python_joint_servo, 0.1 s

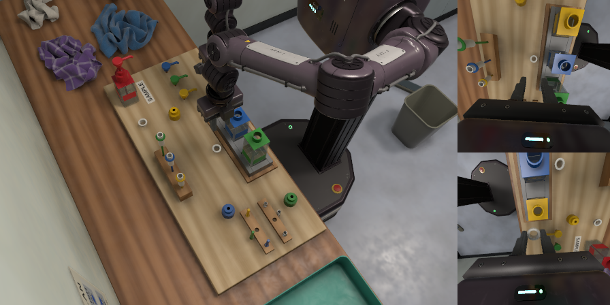R joints 108 38 -114 127 -72 3 86, 364 -132 189, 0 -1 -100, 100 0 0, 27. L joints 110 15 -115 99 -68 17 83, 455 33 207, -1 1 -100, -100 -1 1, 32. Torso joints 794. Base. Camera 770 558 1168, -26 -40 -88, -86 50 3
right.servo_j([1.888, 0.670, -1.993, 2.208, -1.255, 0.060, 1.500])
right.gripper.move(0.027)
left.servo_j([1.928, 0.255, -2.014, 1.726, -1.184, 0.292, 1.457])
left.gripper.move(0.032)
torso.move(0.794)
base.move(0.000, 0.000, 0.000)

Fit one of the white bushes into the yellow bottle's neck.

right.servo_j([1.861, 0.575, -1.975, 2.140, -1.242, 0.070, 1.532])
right.gripper.move(0.018)
left.servo_j([1.906, 0.226, -2.073, 1.533, -1.178, 0.338, 1.298])
